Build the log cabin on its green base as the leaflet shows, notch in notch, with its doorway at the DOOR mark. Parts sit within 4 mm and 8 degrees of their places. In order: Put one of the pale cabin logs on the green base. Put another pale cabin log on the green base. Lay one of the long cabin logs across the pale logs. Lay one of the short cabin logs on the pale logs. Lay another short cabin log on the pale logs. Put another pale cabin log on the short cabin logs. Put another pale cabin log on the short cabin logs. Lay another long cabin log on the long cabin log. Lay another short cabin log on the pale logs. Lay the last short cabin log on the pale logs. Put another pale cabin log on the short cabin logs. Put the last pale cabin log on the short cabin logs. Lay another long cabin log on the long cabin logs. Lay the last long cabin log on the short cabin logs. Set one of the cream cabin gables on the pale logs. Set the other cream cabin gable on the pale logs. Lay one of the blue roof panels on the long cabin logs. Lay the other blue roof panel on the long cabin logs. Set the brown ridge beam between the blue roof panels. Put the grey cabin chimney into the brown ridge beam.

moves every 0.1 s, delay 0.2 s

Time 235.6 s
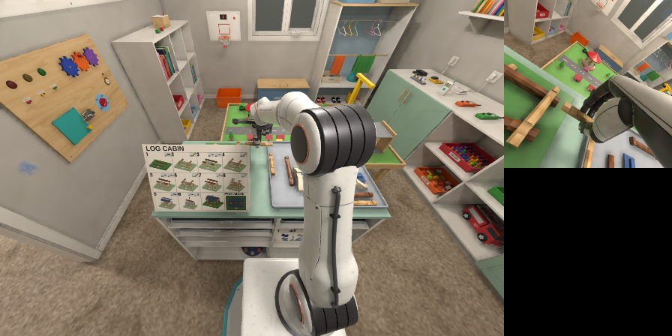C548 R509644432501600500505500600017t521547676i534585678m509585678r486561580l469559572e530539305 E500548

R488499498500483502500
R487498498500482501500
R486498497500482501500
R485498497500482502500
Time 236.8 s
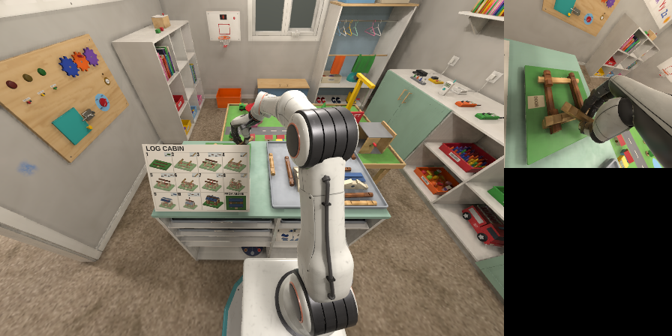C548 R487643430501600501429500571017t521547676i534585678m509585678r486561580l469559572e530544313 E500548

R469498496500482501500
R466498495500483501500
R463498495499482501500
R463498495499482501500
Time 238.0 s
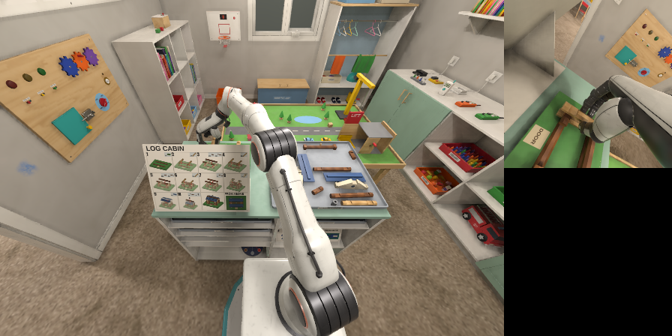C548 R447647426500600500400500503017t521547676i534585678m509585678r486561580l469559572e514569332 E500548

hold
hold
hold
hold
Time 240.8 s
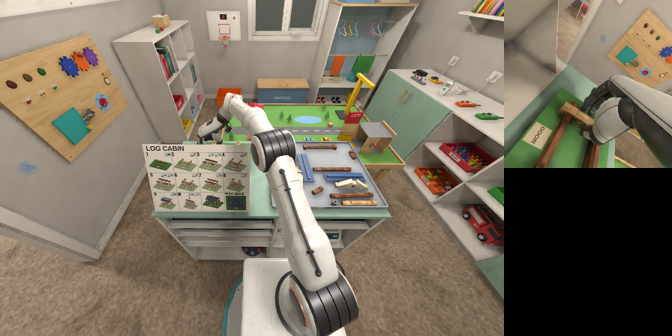C548 R447652426499600500400499502029t521542676i534592678m509592678r486559587l469556579e514570334 E500548

R501497499t501500500r500500503l501500502
R501487499r500500502l501500502
R503475498r500501502l501500502
R511470496l500500503
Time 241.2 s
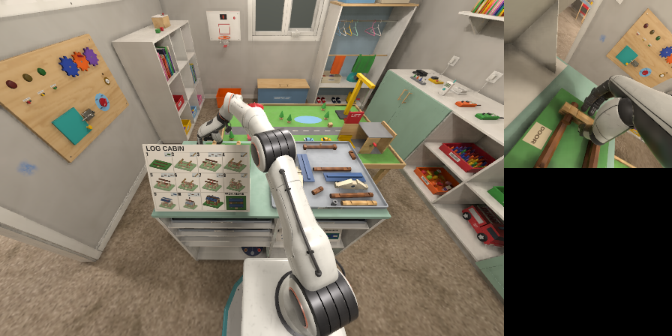C548 R447652426499600500400499502029t521542676i534592678m509592678r486556592l469556581e514570334 E500548

R522474494
R536485492
R546495490
R551503488
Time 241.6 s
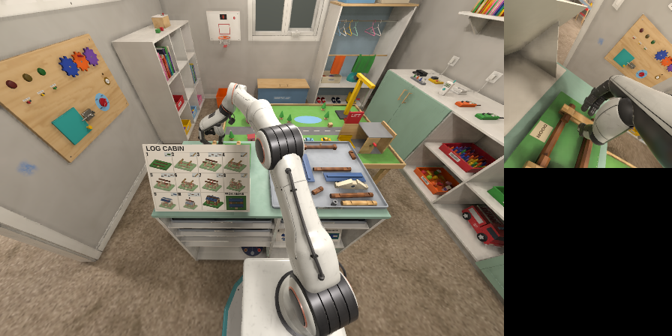C548 R453640424498600501400498502029t521542676i534592678m509592678r486557594l469556584e517565331 E500548

R554505488499499499500
R555507488
R553507488
R554507487
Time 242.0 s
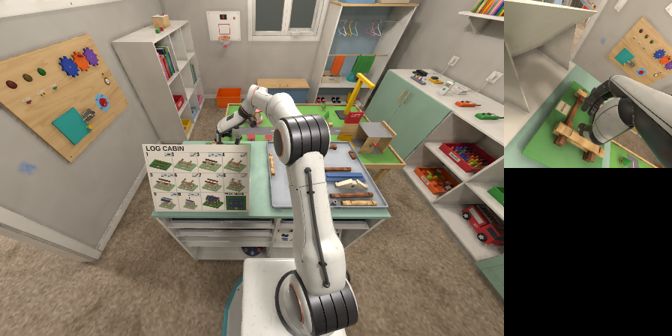C548 R475642419498600501400498502029t522542676i534592678m509592678r486557594l469556584e526555325 E500548

R554507488
R554507488
R554507488499499499500
R554507488
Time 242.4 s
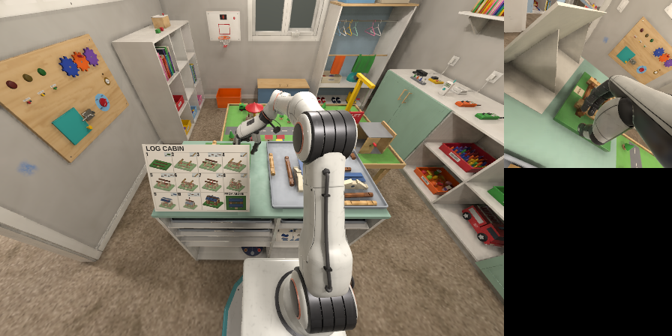C548 R498645414498600501400498502029t522542676i534592678m509592678r486557594l469556584e535549320 E500548

R554508488
R554507488
R554507488
R553507488
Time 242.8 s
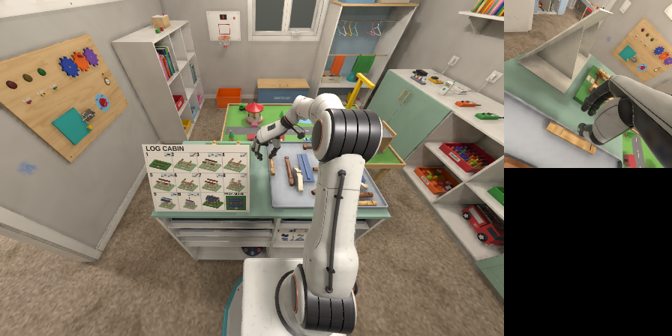C548 R519648410498600502400498501029t522542676i534592678m509592678r486557594l469556584e544547317 E500548

R551507489499499498500
R544506490
R532504492
R517502496
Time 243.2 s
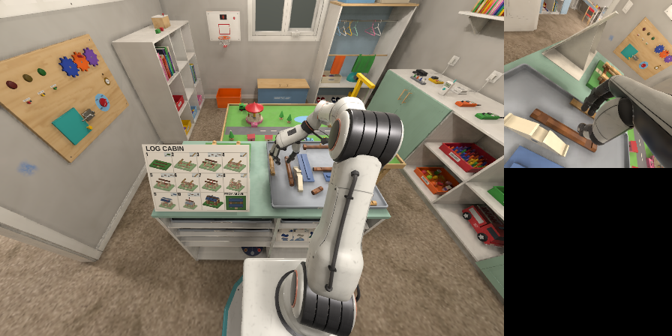C548 R544651404499600501400499500029t522542676i534592678m509592678r486557594l469556584e552547316 E500548

hold
hold
hold
hold
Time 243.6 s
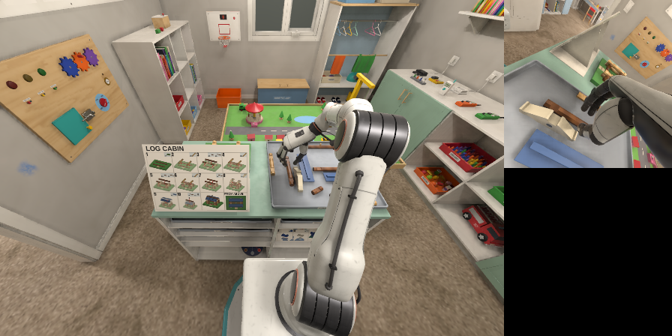C548 R550652403499600501400499500029t522542676i534592678m509592678r486557594l469556584e555548316 E500548

hold
R499500499
hold
hold
hold
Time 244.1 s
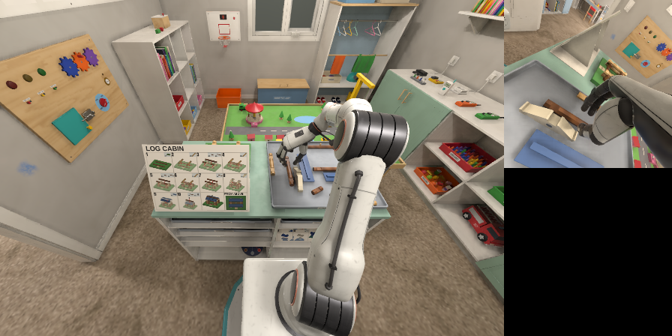C548 R550653403500600501400500500029t522542676i534592678m509592678r486557594l469556584e555548316 E500548

Rt500505500i500494500m500494500
Rt500510500i500489500m500489500
Rt500503499i499498499m500498499r500500499
Rt500499500i500498500m500498500
Rt500502500i500497500m500497500
Rt500502500i500496500
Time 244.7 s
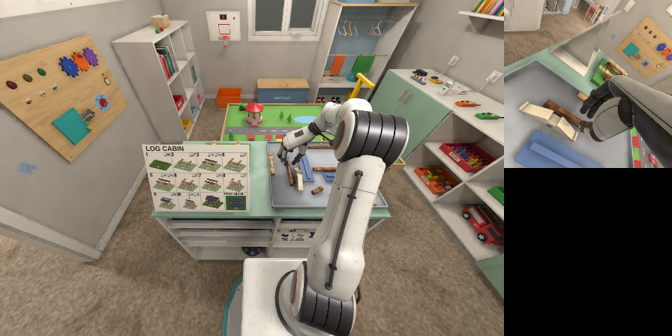C548 R550653403500600501400500500014t522549676i534584678m509584678r486557594l469556584e555548316 E500548

Rt500504500i500497500
Rt500501500i500499500
Rt500506499i499497499m499497499r500500498l501500498
Rt500499500i500499500m499500500r500500501l501499500
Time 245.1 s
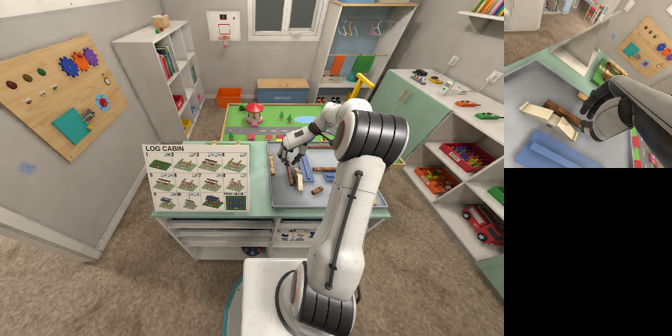C548 R550653403500600501400500500010t522550676i534582678m509581678r486557593l469556584e555548316 E500548

Rt500503499i500498499m500498499r499500500l501500500
Rt500499501i500501501m500501501r500500501l500500501
Rt500502500i500499500m500499500
Rt500506498i499497499m500497499r500500497l500500497
Rt500499500i500501500m500501500r500500501l501500500
Rr500500501l500500501
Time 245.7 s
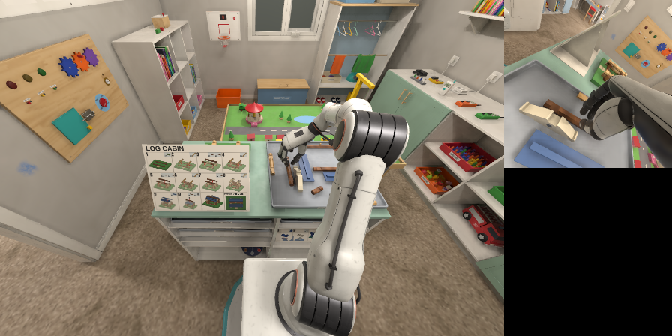C548 R550653403500600501400500500007t522552676i533580678m509580678r486557593l470556584e555548316 E500548

R500503499
R500510499t500499501
R500514500
R500515500
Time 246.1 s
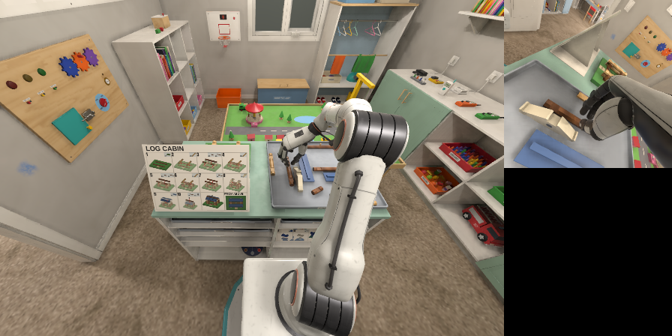C548 R550653403500600501400500500007t522552676i533580678m509581678r486557594l470556584e555548317 E500548

R498511501
R493505503
R489501505500501500500
R488501506
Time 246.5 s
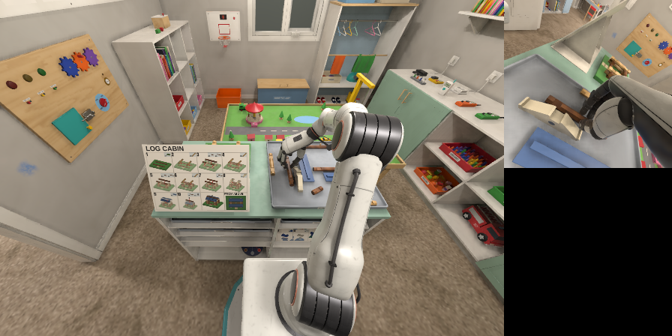C548 R550659403500600500400500500008t522552677i533581678m509581678r486557594l469556584e555550319 E500548

R492500504
R496500501t499501500
hold
hold
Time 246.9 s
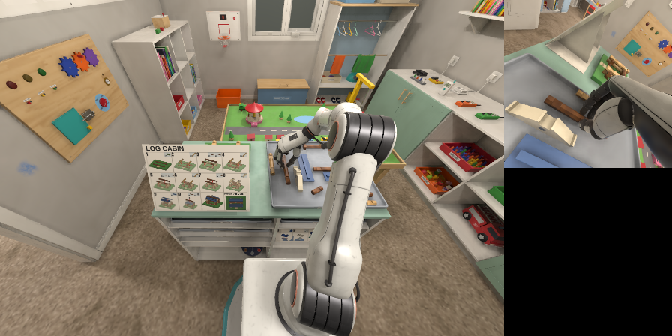C548 R546660406500600500400500501009t522551677i533581678m509581678r486557594l469556584e554551320 E500548

hold
Rt499496499i500506500m500506500
Rt499489499i500511500m500511500
Rt499488499
Rt500493500
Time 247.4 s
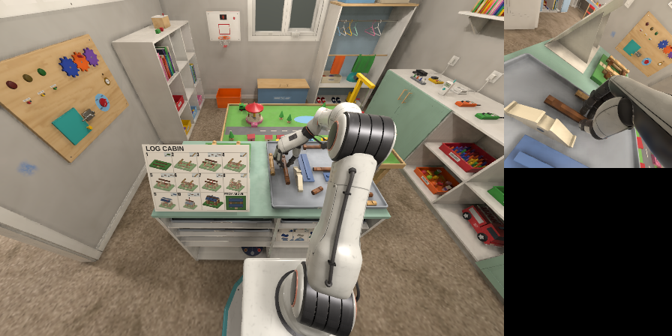C548 R545660406500600500400500501011t521550677i533582678m509583678r486557594l469556584e554551320 E500548

Rt501499500
Rt501501501
hold
hold
Rt500501500
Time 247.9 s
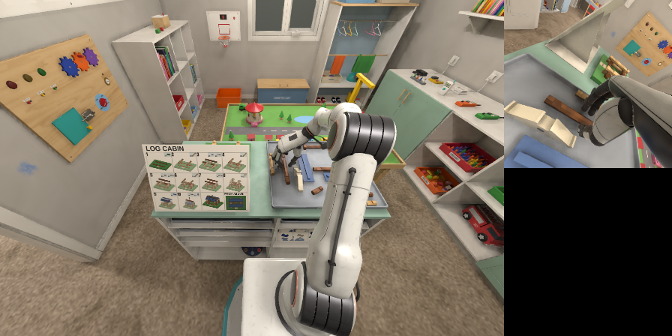C548 R545660406500600500400500501031t521540676i533592678m509592678r486557594l469556584e554551320 E500548

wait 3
R500502499
R501507498500499500500
R501508498
hold
hold
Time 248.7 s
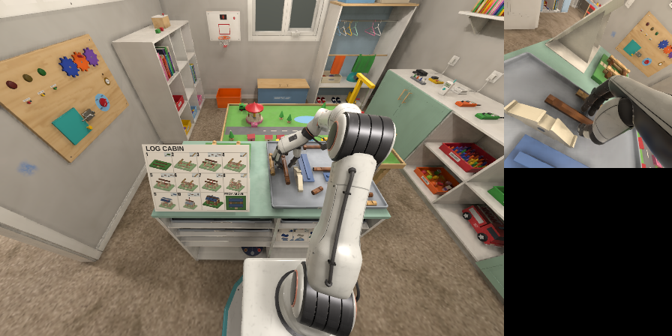C548 R545661406500600500400500501030t521541677i533592678m509592678r486557594l469556584e554552321 E500548

hold
Rt500505500i500495500m500495500
hold
Rt500505500i500495500m500495500
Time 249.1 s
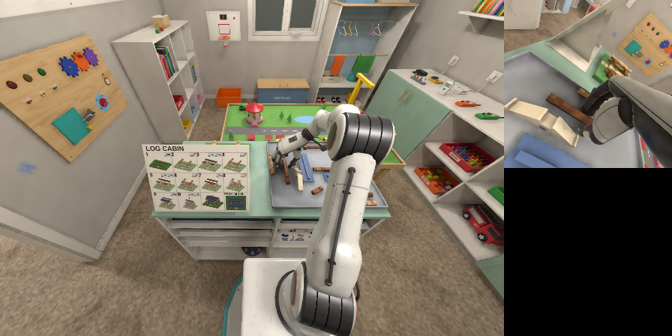C548 R545662405500600500400500500029t521541677i533592678m509592678r486557594l469556584e554552321 E500548

Rt500505500i500495500m500495500
Rt500501500i500499500m500499500
Rt500506498i500498499m500498499r500500499l501500499
Rt501512496i499495498m500496497r500500496l501501496
Rt501516495i499493498m500493497
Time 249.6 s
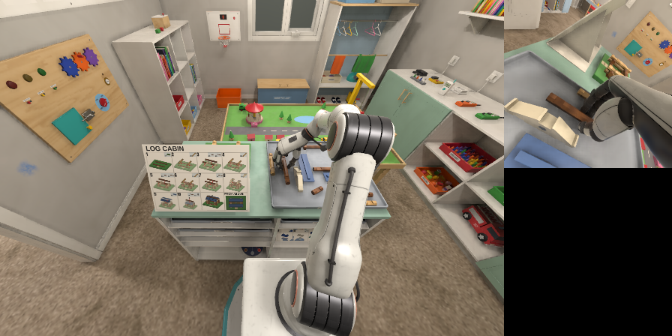C548 R545662405500600500400500500019t521546677i534586679m509586678r486557594l469556584e554552321 E500548

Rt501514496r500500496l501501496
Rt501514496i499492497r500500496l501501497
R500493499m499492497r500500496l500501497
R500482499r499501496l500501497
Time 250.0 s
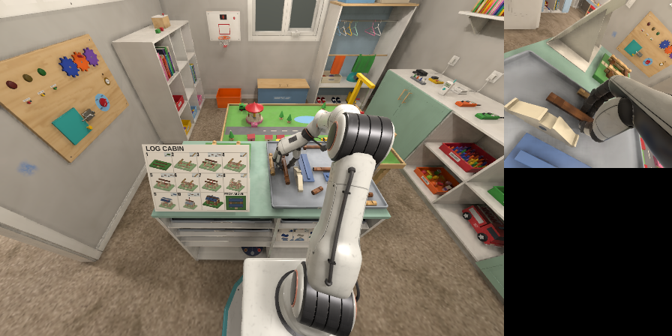C548 R545663405500600500400500500017t522548676i534586678m509586678r486557589l470557580e554552321 E500548

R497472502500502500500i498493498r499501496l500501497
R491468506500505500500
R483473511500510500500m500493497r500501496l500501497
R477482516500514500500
